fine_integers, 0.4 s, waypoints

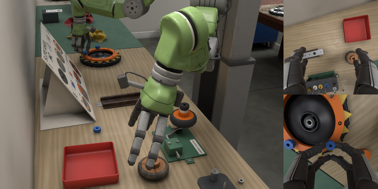R 412 -476 875, 0 0 -100, 68 73 0, 20, tips 18 -18 147, 18 18 146, -18 6 142, -18 -6 143. L 399 527 1030, 32 -1 -95, -26 -96 -8, 126, tips 18 74 147, 18 -74 147, -18 -74 147, -18 74 147. Base. Camera 556 1039 1438, -26 -84 -48, -96 29 1
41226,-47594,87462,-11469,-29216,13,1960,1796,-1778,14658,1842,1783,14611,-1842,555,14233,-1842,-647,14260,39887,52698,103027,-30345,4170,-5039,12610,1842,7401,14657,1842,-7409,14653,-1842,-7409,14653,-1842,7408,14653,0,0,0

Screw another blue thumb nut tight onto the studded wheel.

39906,-48189,87468,-22699,-21666,16,456,1796,-625,14209,1942,282,14111,-1842,305,14131,-1842,-288,14106,39918,52692,103018,-30344,4171,-5022,12610,1842,7402,14656,1842,-7410,14652,-1842,-7409,14653,-1842,7410,14652,5,-3,0
